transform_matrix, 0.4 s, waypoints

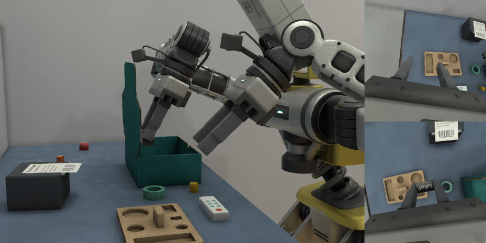R 458 83 166, 45 -3 -89, -7 -100 0, 37. L 428 326 192, 68 -18 -71, -26 -97 0, 57. Base. Camera 674 945 329, -32 -94 -16, -95 32 0
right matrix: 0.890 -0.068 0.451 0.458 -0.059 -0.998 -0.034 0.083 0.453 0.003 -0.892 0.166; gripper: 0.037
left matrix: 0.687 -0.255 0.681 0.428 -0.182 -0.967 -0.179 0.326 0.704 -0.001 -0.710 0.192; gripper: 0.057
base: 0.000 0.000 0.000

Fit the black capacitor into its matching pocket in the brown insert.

right matrix: 0.906 -0.076 0.417 0.412 -0.070 -0.997 -0.031 0.120 0.418 -0.001 -0.908 0.082; gripper: 0.000
